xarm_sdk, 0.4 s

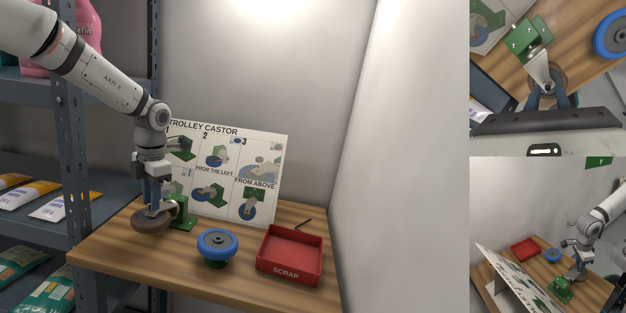R 551 23 116, 0 0 -100, -18 -98 0, 30. Base. Camera 148 -485 469, 79 53 -32, 58 -81 10
arm.set_servo_cartesian([551.2, 23.2, 115.6, -179.8, -0.1, -10.4])
arm.set_gripper_position(229)
base.move(0.0, 0.0, 0.0)

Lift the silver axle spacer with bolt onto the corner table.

arm.set_servo_cartesian([551.0, 23.5, 103.2, -179.8, -0.1, -10.4])
